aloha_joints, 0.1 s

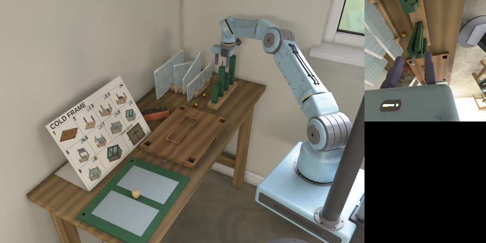R joints 33 62 21 46 -45 89 -146, 685 -302 214, 0 0 -100, -98 -21 0, 46. Torso joints 585. Base. Camera -173 988 1018, 53 -59 -60, -75 -66 -1
[0.575, 1.077, 0.362, 0.806, -0.787, 1.546, -2.543, 0.65, 0.585, 0.000, 0.000, 0.000]

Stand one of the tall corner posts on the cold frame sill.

[0.574, 1.085, 0.362, 0.803, -0.787, 1.540, -2.541, 0.65, 0.585, 0.000, 0.000, 0.000]
